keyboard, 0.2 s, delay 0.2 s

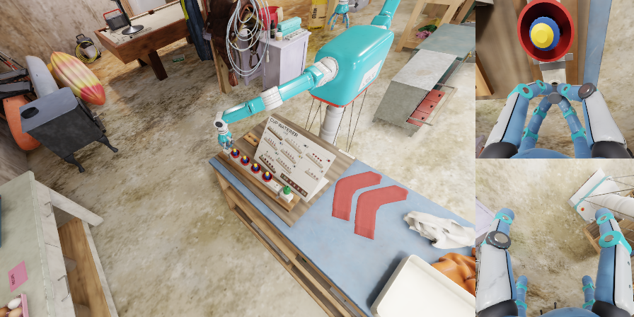R 638 613 1626, -2 100 0, -75 -1 -66, 126, tips 0 -73 123, 72 0 123, 0 72 123, -72 0 123. L -193 902 825, -1 100 1, -14 1 -99, 14, tips 0 14 123, 13 0 122, 0 -14 122, -14 0 123. Base. Camera 1849, -11 78 62, 99 14 0

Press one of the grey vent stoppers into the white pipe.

L> f6 s1 x14
